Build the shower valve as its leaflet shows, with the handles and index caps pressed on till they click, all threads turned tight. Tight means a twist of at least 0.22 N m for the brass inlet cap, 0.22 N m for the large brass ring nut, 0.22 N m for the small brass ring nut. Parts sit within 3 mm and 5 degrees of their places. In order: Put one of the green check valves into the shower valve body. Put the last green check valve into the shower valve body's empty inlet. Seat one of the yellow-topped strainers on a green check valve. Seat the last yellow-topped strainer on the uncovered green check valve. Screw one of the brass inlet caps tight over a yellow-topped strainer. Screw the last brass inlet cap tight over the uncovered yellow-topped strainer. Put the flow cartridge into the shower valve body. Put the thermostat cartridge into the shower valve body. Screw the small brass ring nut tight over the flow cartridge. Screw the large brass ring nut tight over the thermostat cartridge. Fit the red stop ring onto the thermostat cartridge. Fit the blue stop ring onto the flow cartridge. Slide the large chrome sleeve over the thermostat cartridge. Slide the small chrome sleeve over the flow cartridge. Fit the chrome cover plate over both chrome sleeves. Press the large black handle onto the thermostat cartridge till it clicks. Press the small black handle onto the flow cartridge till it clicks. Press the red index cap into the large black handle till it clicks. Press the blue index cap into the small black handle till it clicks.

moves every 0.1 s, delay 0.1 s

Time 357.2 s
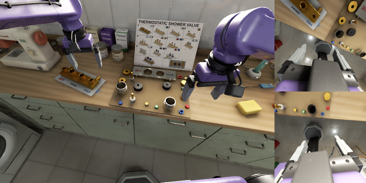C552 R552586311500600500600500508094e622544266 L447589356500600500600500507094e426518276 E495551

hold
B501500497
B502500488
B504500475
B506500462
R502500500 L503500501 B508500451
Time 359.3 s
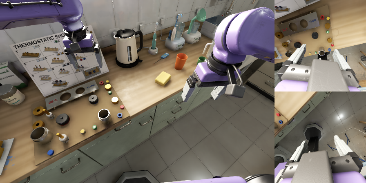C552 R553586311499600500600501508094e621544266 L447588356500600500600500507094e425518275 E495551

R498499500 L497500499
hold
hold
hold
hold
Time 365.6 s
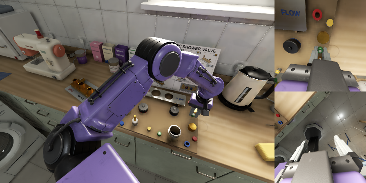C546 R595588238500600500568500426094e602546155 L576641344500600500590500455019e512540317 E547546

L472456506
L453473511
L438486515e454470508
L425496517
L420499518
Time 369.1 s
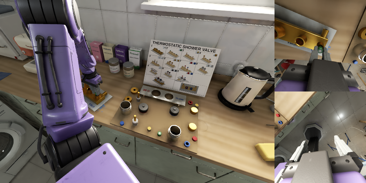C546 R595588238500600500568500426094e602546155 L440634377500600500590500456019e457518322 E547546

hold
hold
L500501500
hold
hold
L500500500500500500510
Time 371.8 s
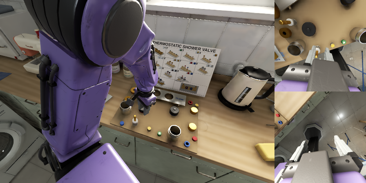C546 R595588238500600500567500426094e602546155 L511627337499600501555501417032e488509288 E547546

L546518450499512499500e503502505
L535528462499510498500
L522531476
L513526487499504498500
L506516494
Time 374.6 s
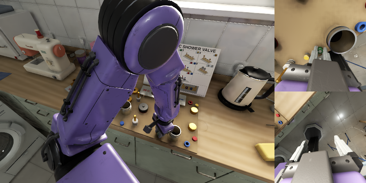C546 R595588238500600500568500426094e602546155 L528647319500600500541500409019e501517294 E547546

L499477501
L496459504
L491448510
L481448521
L470457534
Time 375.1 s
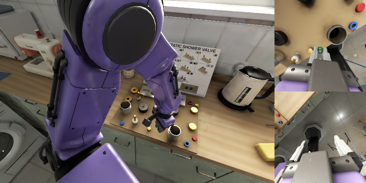C546 R595588238500600500568500426094e602546156 L526634321501600500541500409019e492511289 E547546

L456474547
L445488557
L435497563e475500531
L429499565
L423500564
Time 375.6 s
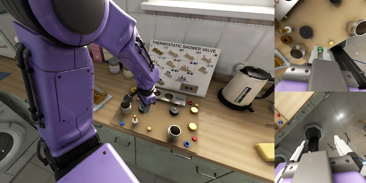C546 R595588238500600500568501426094e602546155 L506624342501600499541499409019e477507294 E547546

L419500562
L415502559e481509531
L413502557e496512530
L413501554e502514531
L414500551e497517534
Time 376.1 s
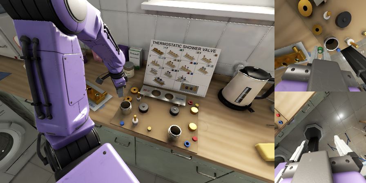C546 R595588238500600500568500426094e603546155 L473625367502600499541498409019e467510308 E547546

L416499548e485519535
L416500545e479522536
L418500543e475525535
L421501541
L425500539
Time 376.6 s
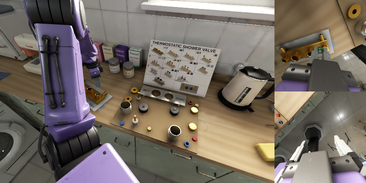C546 R595588238500600500568501426094e602546155 L439625387501600499541499409019e460518322 E547546

L428500537
L430500535
L433501533
L438501532
L444502529
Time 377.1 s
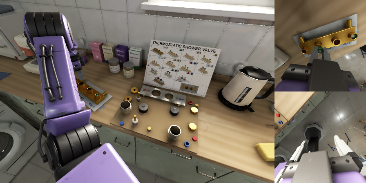C546 R595588238500600500568501426094e602546155 L411624402501600499541499409019e444531334 E547546

L454508524
L465515518
L477520512
L487520506
L494515503
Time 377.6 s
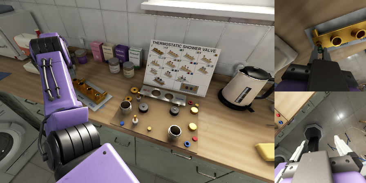C546 R595588238500600500568500426094e602546155 L395629411501600499541499409019e432549340 E547546

hold
hold
hold
L500501499
L500503500
L500508500
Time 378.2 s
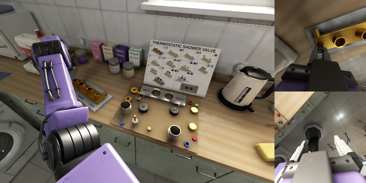C546 R595588238500600500567500426094e602546155 L394632411500600500541500409019e431552341 E547546

L499512500
L499511499
hold
hold
hold
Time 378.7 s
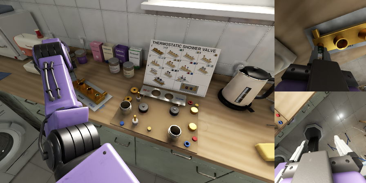C546 R595588238500600500568500426094e602546155 L394636411500600500541500409019e431554341 E547546

L500500500
hold
hold
L500500500500500501511
hold
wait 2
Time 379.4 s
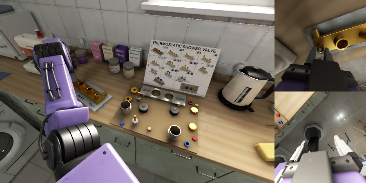C546 R595588238500600500568500426094e602546155 L394636411500600500541500409030e431554341 E547546

hold
hold
L505489498
L511479494
L522473488
L533475481
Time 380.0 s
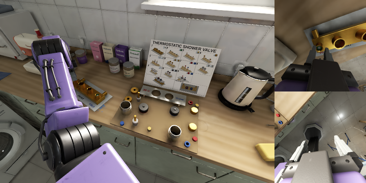C546 R595588238500600500568500426094e602546155 L396632410499600500541500409030e433551340 E547546

L546482473e532451484
L555491468e538453482
L562497464e541456480
L566500462499500499500e541461477
L568500460
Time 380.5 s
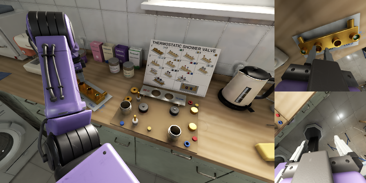C546 R595588238500600500567500426094e602546155 L416627399499600501541501409030e445531334 E547546

L571500458
L573500457
L575500455
L576501453
L578501451e543481463
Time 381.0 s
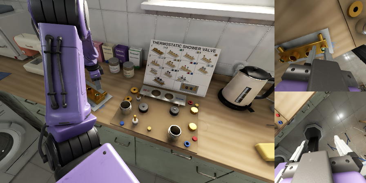C546 R595587238500600500567500426094e602546155 L446626381499600501541501409030e462517322 E547546

L579501449e544484460
L580500446
L579500444
L578500441
L576501439
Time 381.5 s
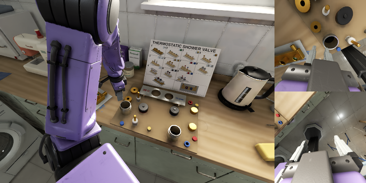C546 R595588238500600500567500426094e602546155 L478626360499600501541501409030e480510304 E547546

L573501437e527498446
L568503438e519500451
L562507440e507499466
L550518449e498499492
L538527461e501501512
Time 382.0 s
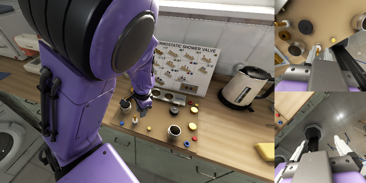C546 R595588238500600500567500426094e602546156 L507628335499600501541502409030e490510283 E547546

L524530475e506504521
L514526486
L507516494
L503507497
hold
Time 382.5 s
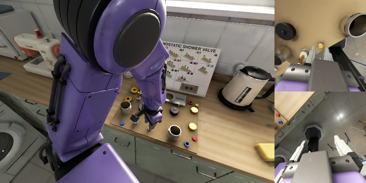C546 R595588238500600500568500426094e602546155 L515638326499600500541500409030e493511287 E547546

hold
hold
hold
L500502500
L500504499
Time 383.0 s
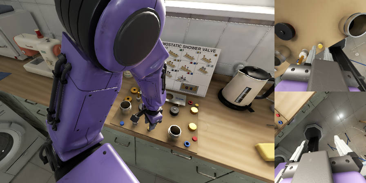C546 R595588238500600500567500426094e602546155 L515638326500600500541500409030e493511288 E547546

L500512499
L500518500
L500522500
L500519501
L500513500
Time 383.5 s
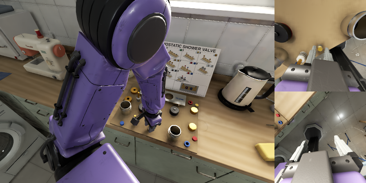C546 R595588238500600500568500426094e602546155 L515644326500600500541500409030e496513293 E547546

hold
hold
hold
hold
hold
L500500500500500500479
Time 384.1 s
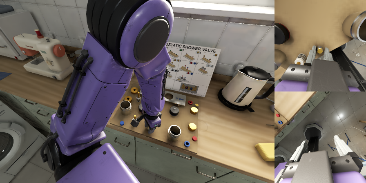C546 R595588238500600500567500426094e602546155 L515646326500600500541500409030e497515296 E547546

hold
hold
hold
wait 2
Le497499503
Le491498510
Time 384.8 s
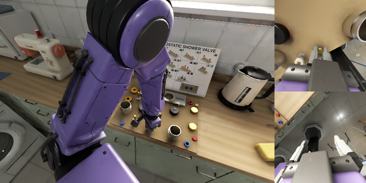C546 R595588238500600500568500426094e602546155 L515646326500600500541500409019e497515296 E547546

Le486497517
Le483497521
Le482498521
Le482499521
Le481500520
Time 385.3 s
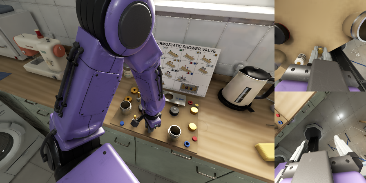C546 R595588238500600500568500426094e602546155 L515646325500600500541500409019e492514302 E547546

Le481501521
Le481502521
Le480503522
Le478505523
Le476507525
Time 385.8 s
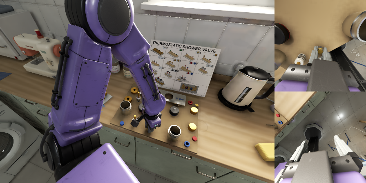C546 R595588238500600500568500426094e602546155 L515646325500600500541500409019e484515311 E547546

Le474509527
Le471512529
Le468516532
Le464521534
Le462527535
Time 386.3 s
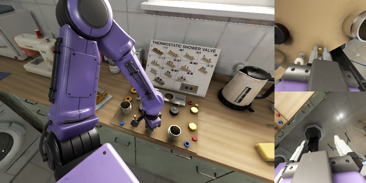C546 R595588238500600500568501426094e602546155 L515646325500600500541500409019e473519323 E547546

Le460533535
Le459539535
Le459545533
Le461549529
L500496501e464546522
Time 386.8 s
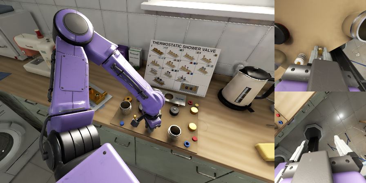C546 R595588238500600500568501426094e602546155 L515646325500600500541500409019e456533337 E547546

L500487501e472527510
L500473500e477507498
L499457500e477492489
L496448504e471490485
L489449511e462504487
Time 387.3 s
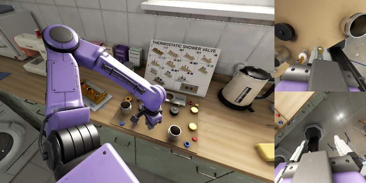C546 R595588238500600500568500426094e602546155 L515637326501600500541500409019e443543341 E547546

L480460520e454528493
L472477528e450551497
L468490532e451576499
L466498533e461605497
L464500534e472616489
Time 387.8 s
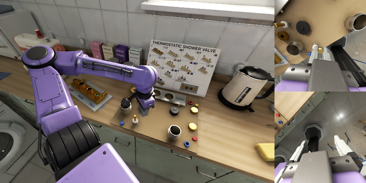C546 R595588238500600500568501426094e602546155 L506623336501600499541499409018e424557338 E547546

L461502536e481597480
L456503538e481563473
L447502543e476536468
L436501550e473521465
L427500554e474513465
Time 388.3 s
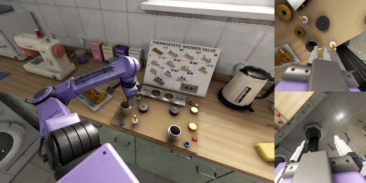C546 R595588238500600500568501426094e602546155 L489624352501600500541499409018e413594330 E547546

L423500555e477505469
L422500553e481500474
L423500551e485496480
L424500548e489494486
L425500546e492493491
